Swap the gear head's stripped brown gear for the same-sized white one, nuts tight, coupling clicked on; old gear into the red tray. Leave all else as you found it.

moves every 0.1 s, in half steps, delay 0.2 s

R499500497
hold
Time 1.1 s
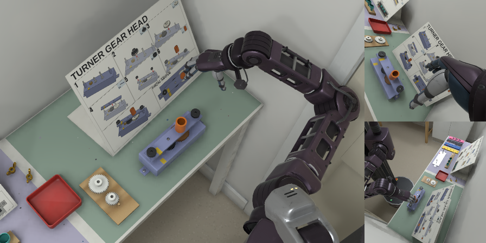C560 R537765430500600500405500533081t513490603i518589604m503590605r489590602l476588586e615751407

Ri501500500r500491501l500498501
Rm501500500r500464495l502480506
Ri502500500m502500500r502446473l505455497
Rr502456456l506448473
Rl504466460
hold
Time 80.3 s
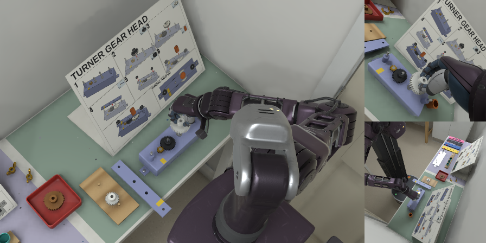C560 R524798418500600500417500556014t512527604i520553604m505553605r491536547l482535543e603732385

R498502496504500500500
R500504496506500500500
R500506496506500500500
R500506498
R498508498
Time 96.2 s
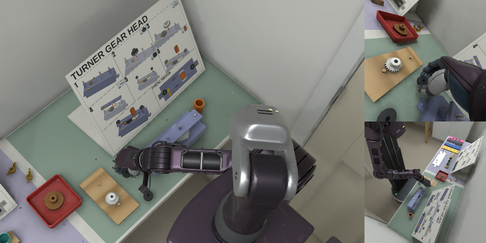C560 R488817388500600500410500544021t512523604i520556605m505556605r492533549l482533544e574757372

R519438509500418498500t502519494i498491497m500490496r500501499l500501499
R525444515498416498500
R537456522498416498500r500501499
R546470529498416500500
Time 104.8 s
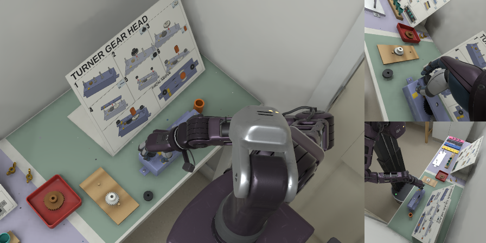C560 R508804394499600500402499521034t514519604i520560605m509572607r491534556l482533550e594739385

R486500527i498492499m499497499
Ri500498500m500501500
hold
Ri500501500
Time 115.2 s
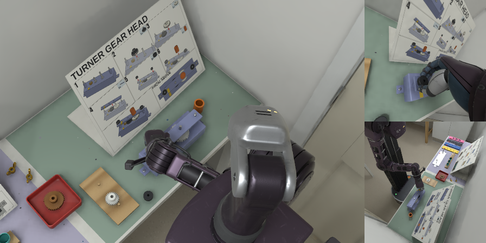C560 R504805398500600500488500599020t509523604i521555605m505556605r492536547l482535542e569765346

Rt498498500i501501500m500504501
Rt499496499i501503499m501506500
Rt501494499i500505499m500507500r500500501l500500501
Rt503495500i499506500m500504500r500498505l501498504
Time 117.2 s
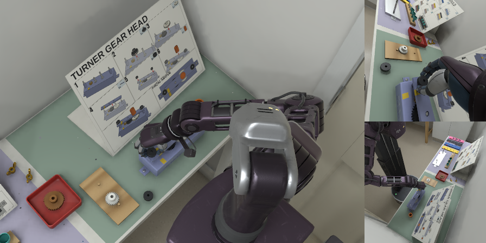C560 R505805398500600500400500493024t513521605i520557606m505558605r492534555l482533550e588737392

Rt502528490i498487495m500489495
Rt502529489i498485495m499487495r500500497
Rt502529488i498484494m499486494l500500498
R498498498r500500498
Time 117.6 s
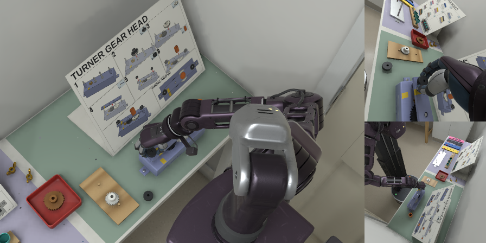C560 R505805398500600500401500490020t513523604i520555605m506556605r492534553l482533548e588736393

Rr500500498l500500498
Rr500500498l500500498
hold
Rt501528488r500500498l500501498
hold
R498498498500504498500
R498498496500526498500r500501499l500501499
R498498496500552500500
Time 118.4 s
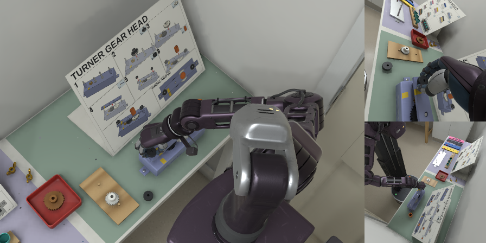C560 R505805398500600500401500490020t513523604i521555605m504556605r492533549l482534544e588736393

R498496498500560502500
R498496500500554502500
R498496502500532500500i497486495r499501499l500500499
Rt509528489
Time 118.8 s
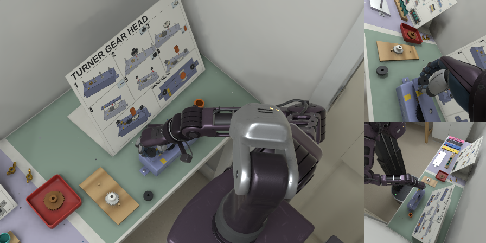C560 R505805397500600500401500515019t509524604i521553605m505556605r492534548l482535543e590741387

hold
hold
R498498500502494500500t505515496i498494498m500492497
R498498500502486500500t499500500i499500500m500499500
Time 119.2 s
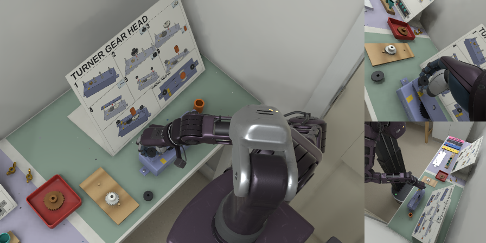C560 R505805397500600499404500529018t507524604i522553605m505557605r491535547l482535543e591744382

R500498500500484500500t500498500i500502500m500502500
R500494498500488500500t500500499i500501500m500501500
R499476486t500499500i500502500m500502500
R498458468500502500500t500497500i500503500m500504500
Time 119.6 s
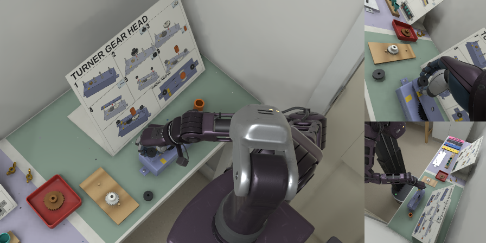C560 R505805397500600500402500521023t507521604i522555605m505558605r491535547l482535543e591742384

R498464436500510498500t503491500i500509500m500509500r500500503l501498502
R497486410500516498500t504493500i499508500m500506500r500499503l501498504
R496516402500518500500t504496500m500502500r500499506l500499503
R497538412500518500500t503499500l499501504
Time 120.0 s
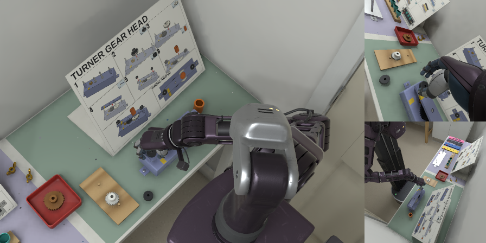C560 R504799390500600500403500524034t508516604i522561605m505564605r491535549l482534544e592742383

R496564432500518500500i499501500r500500504l500500504
R497580456500518500500
R499582478500514500500l501499502
R499568490500508500500r500500501
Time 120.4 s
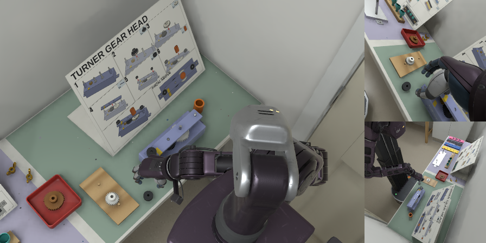C560 R504807375500600500407500536038t512514604i520564605m505565605r491534554l482534549e592752368

R498542498t501500500
hold
R498502500
hold
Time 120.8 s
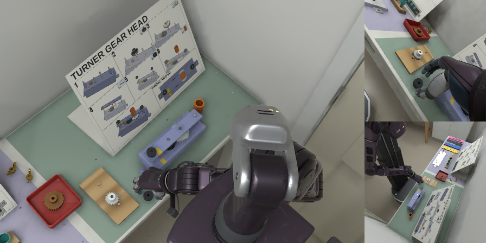C560 R504819373500600500409500540038t512514604i520564605m505565605r491534555l482533550e590756359

hold
R498512502
R496526504
R496530502
R496526500t500505500i500494500m500494500
R498518498t500511500i500488500m500488500
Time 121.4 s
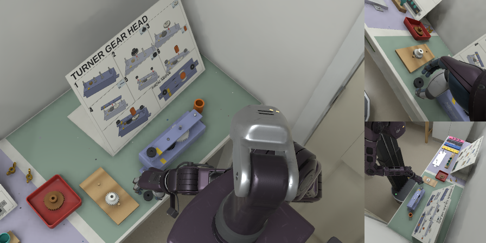C560 R504821373500600500408500540038t513514604i520564605m505565605r491534555l482533550e589757359

R498510500t500511500
Rt500502500i500499500m500499500
Rt501508498i499499499m500497498r500500499l500500499
Rt502517495i499495497m500494496r500500497l500500498
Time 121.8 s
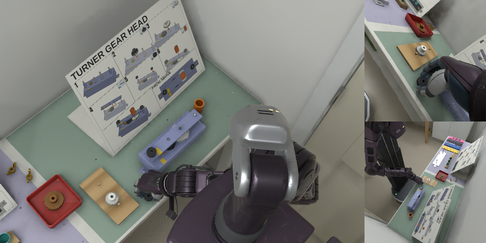C560 R504825373500600500408500540023t513520604i520555605m505556606r491534555l482533550e588758358

Rt502519494i499491497m500491496l501500498
Rl501500498
Rt501518495i499491498m500490497r500500498l501501498
Rr500500498
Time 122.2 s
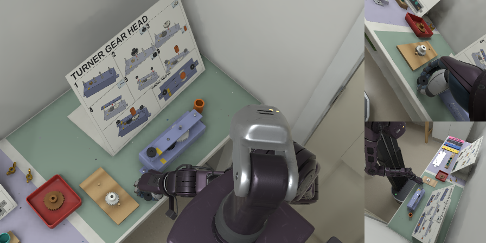C560 R504825373500600500408500540021t513523604i520556604m505557605r492534553l482533548e588758358

Rr500500498l500500498
hold
Rt500512497i499495499m499493498r500500498l500500498
Rr500500498
R498502500r500501498l500501498
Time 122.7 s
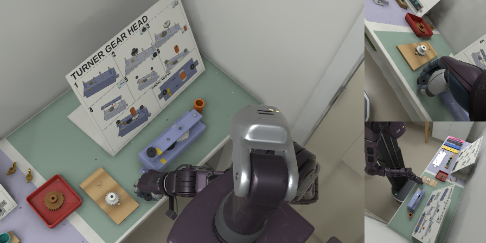C560 R504825373500600500408500540021t513523604i520555605m506556605r492534551l482533546e587758358

Rr500501498
hold
Rt501514496i499494498m500492497r500501499l500501499
hold
Rt501515496i499493498
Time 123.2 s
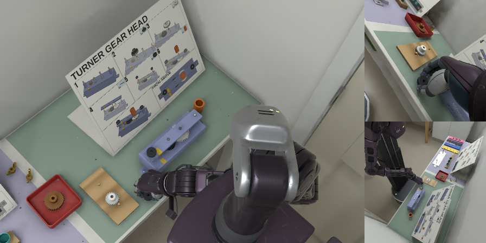C560 R503825374500600500408500540021t513522604i520555605m505556605r492535547l482535543e587758358

R500488500t501516495m500491497r500501499
R500464500
R500434502500494500500
R502410506500484500500
R511400521500472500500t501517495i499492498m500490496
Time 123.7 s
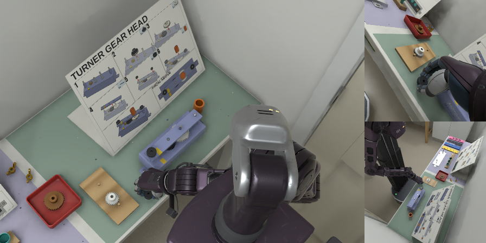C560 R504821374500600500408500540021t513523604i520555605m505556605r492536547l482535542e588757359

R525406545500466500500t501518494
R538426568500462498500
R547450585500460498500
R552472593498460500500
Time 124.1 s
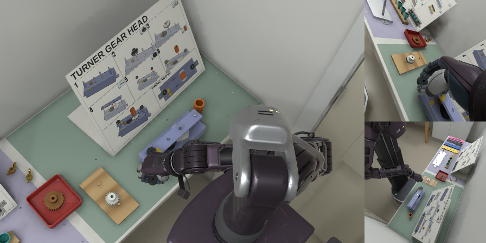C560 R507803379500600500403500523021t513523604i520555605m506557605r492536547l482535542e594749372

R554488599498462500500
R556496603500462500500
R556498605502464500500
R557498607502464500500
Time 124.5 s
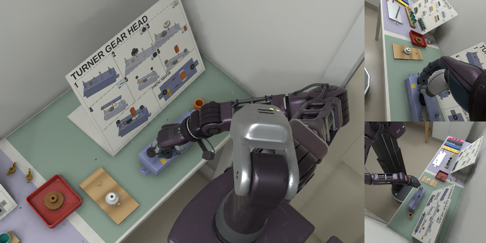C560 R517798397500600500400500497021t513523604i520555605m506557605r492536547l482535542e599728392

R554498603500464500500
R552498595498464500500
R545498583500466502500
R536504566500472502500
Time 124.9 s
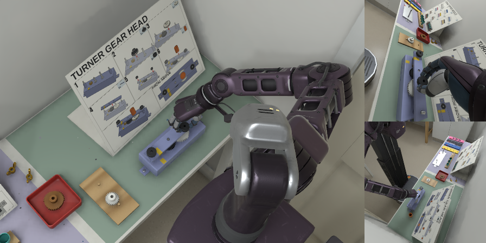C560 R528798417501600500404501474021t513523604i520555605m506557605r492536547l482535542e598717399

R523514543500478500500
R511520521500486498500
hold
R500504500
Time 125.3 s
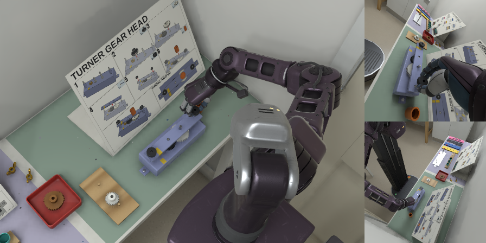C560 R535800429500600499410499457021t513523604i520555605m506557605r492536547l482535542e594721400

hold
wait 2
R500502498
R500504498
R500506498
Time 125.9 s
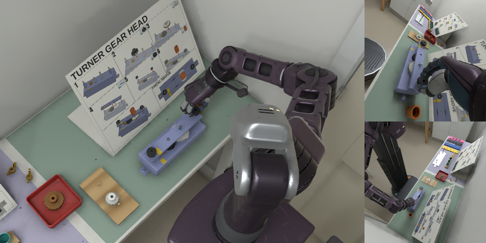C560 R535801429500600500410500456021t513523604i520555605m506557605r492536547l482535542e592723400

R500506498
R500506498
R498508498
hold
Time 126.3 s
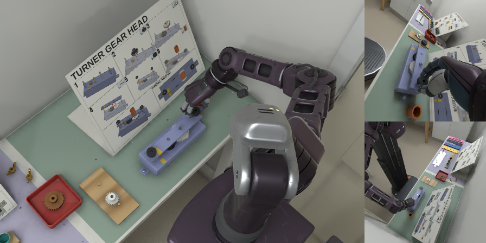C560 R535802429500600500410500456021t513523604i520555605m506557605r492536547l482535542e591724400

R498502498
hold
hold
hold
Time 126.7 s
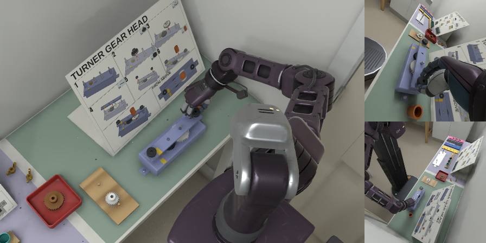C560 R535803429500600500410500456021t513523604i520555605m506557605r492536547l482535542e591724400

R498502498t502519493i499491497m499489495
R498504498502504500500t502521493
R498504498500526500500m499488495
R498502498500552500500m500490496
R498502498500572502500
R500502500500578500500
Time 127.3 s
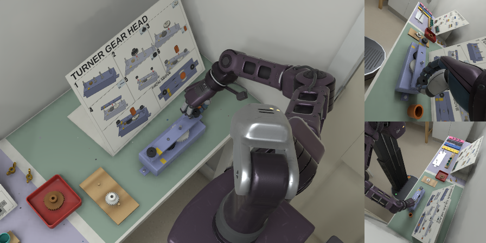C560 R535804429500600500408500461020t513522604i521554605m505556604r492536547l482535542e592724399

R500502500500580500500e524456507
R500502500500568500500
R500502500500554500500e507472510
R498502498500544500500
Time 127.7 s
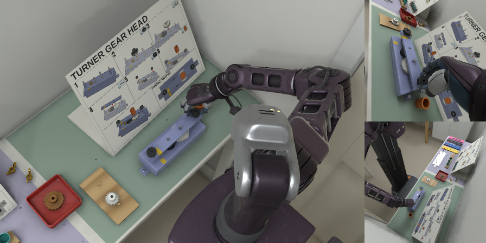C560 R535804429501600500400501508020t512523604i521555605m505556604r492536547l482535542e599718398

R496502496500540500500
R496502496500540502500
R498502498500540500500
R498502500500542500500t502511497i499496499m500494498
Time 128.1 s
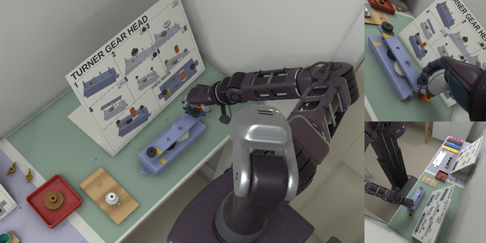C560 R535804429501600500408500539020t512523604i521554605m505556604r492536547l482535542e600716398

R498502500500544500500t501500500i500501500m500499500
R500500500502536500500t501498500i500502500m500502500
R500500500502520498500t501497500i500504500m500503500
R489500489t501498500
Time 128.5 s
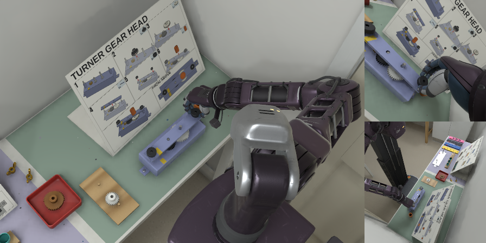C560 R535804429500600499422500562022t511522604i521554605m505557605r492536547l482535542e604723392

R468500466500502500500
R471500458m500499500
R504498468m500500501r500499501l500499501
R540498496t501500500i499501500m500501500r500498505l500498504
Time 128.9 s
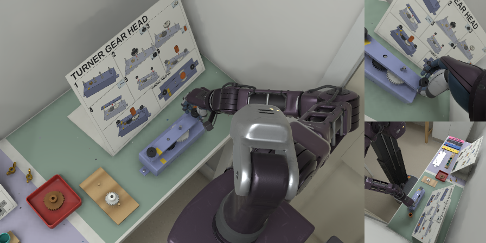C560 R533804427500600500428500569027t512519604i521558605m505559605r492536547l482535542e604727389

R557500523m500501500r500499504l500499503
R553502547i499501501r500499503l501499505
R542504564m497491498r500500502
R520504561i498495500m497486498l501499502
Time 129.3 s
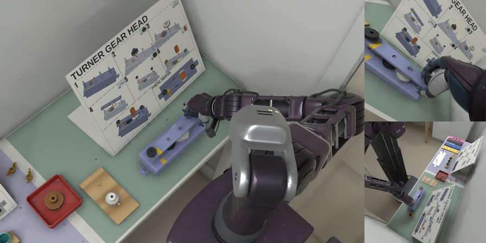C560 R536803424499600500427499569033t512519604i520559605m508568607r492534550l482534545e607725387

R487500543i498490499m499495499r500500502l500500501
R457496517i500497499m500499500l500500501
R439498490i500500499m500502501r500500502
R442500464i500501500l500500501
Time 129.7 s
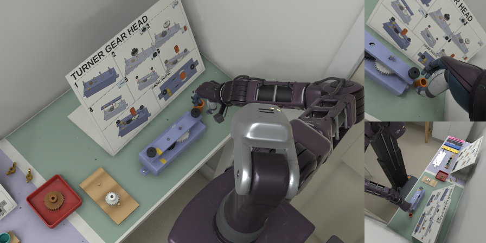C560 R540804435499600500428500569028t512519604i520560605m505558605r492534552l482533548e605722392

R453500447m500501500r500500502
R472500436t511505501
R492496440t516511501
R526500464t507507500
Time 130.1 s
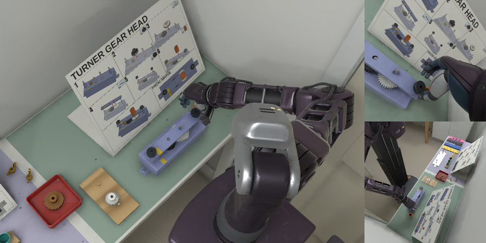C560 R532804431501600500428500569038t500510603i520560605m505560606r492534554l482533550e601728390

R552502491t501502500
R559502520t498499500
R553500543
R542502562
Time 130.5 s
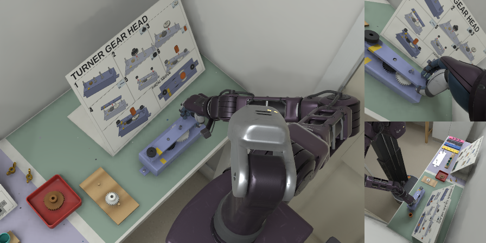C560 R534804423500600500428500569028t515520604i520560605m505561605r492534555l482533550e606727387

R524504565m497485497
R493502547500502498500i497490499m499493499
R459498522i499496500m500499500
R439496492i500499500
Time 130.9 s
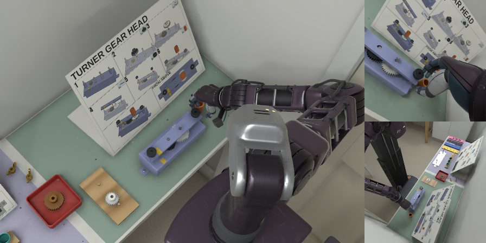C560 R541804433500600500428500569031t513518604i521563605m505560605r492534555l482533550e606721391

R438498466i500501500m501502500
R453498449
R468500436t510505501m500501500
R490498438t516511501
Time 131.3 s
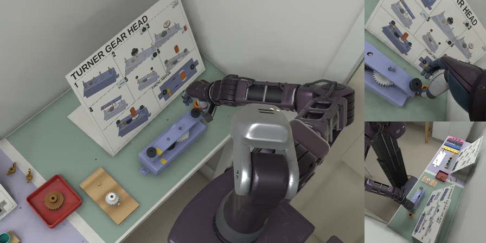C560 R533804434501600500428500569033t504514604i520559605m505559605r492534555l482533550e601726392

R522500461t508509500
R547500489t501502500
R561500518
R554500539t498498500
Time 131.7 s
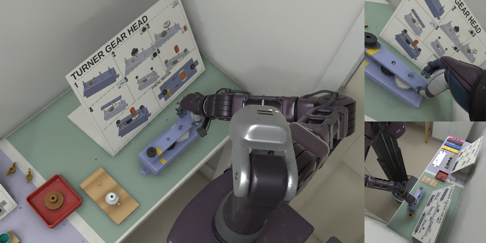C560 R531804423500600500428500569028t515519604i520560605m505560605r492534555l482533550e604728388

R546502559m498493499
R526504561t499499500m497486498
R497502548i497490499
R463498524m500499500
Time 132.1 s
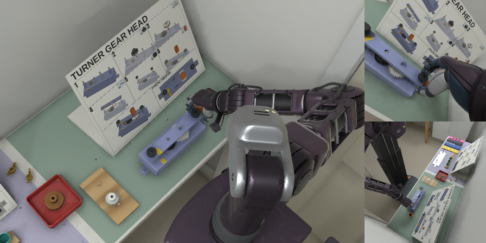C560 R539804429500600500427500569036t513519605i522569606m506565606r492534555l482533550e606722390

R440498498i500499500
R438498472
R449500449m500501500
R466498438t508505500i500501500
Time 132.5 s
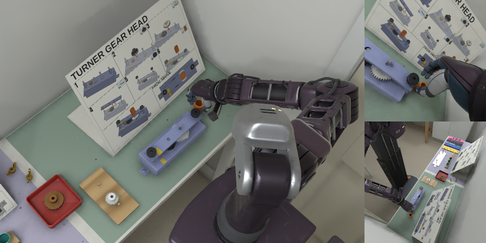C560 R536804435500600500428500569029t513518605i519559605m505559605r492534555l482533550e602724392

R486496437t516510501
R517498457t509510500
R545502483t502503500
R559502512t498500500
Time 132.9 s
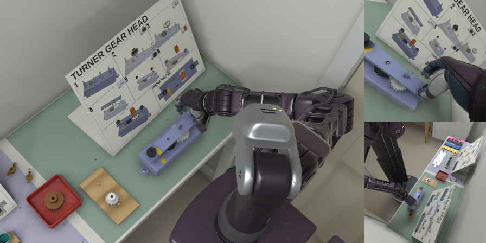C560 R529804426500600500428500569031t512517605i520560605m505560605r492534555l482533550e602729389

R556500539
R547502557m498494499
R530504562m497486498
R513504547t500499500i497490499
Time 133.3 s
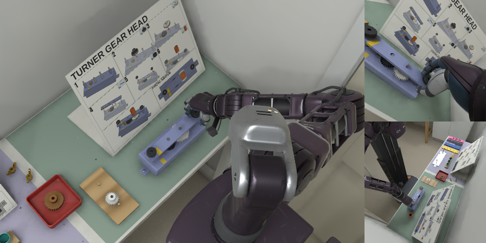C560 R537804426499600500427499569035t513519605i521562605m508572607r492534555l482533550e607723389

R497498524m500499500
Ri500499500
hold
Rm500501500
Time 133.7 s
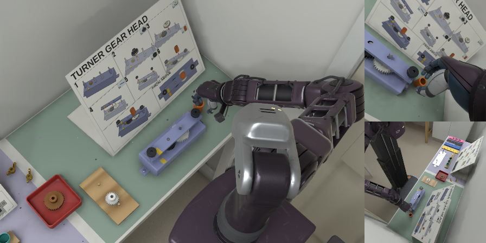C560 R541804435500600500428500569028t513519605i519559605m505558605r492534555l482533550e605721392

R496500500
R480500503
R458498503
R443498487
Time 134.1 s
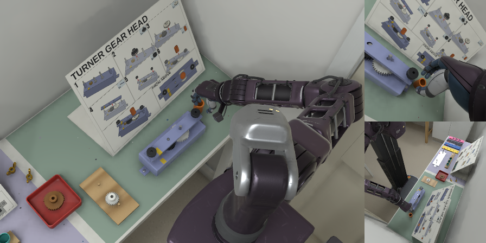C560 R541804435500600500428500569029t513518605i520560605m505560605r492534555l482533550e604721392

R444498467
R455498449t502501500
R468498436t511504501
R486496439t518510501
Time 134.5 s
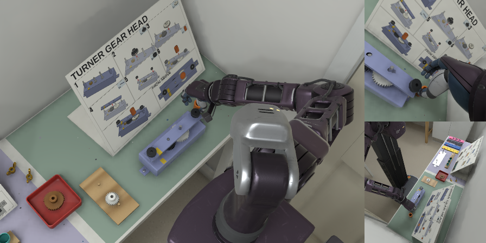C560 R533804434501600500428500569033t503515604i520560605m505560605r492534555l482533550e601726392

R513500457t511510500
R541502483t501503500e528468496
R557502509t498500500
R556500531t497499500
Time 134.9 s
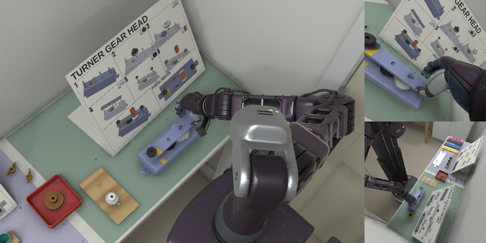C560 R530804424500600500428500569028t515519604i520560605m505560605r492534555l482533550e603728388

R551502549t498499500
R533504558m497487498
R515504555i497492499m498487497
R482500537i498490499m500497499
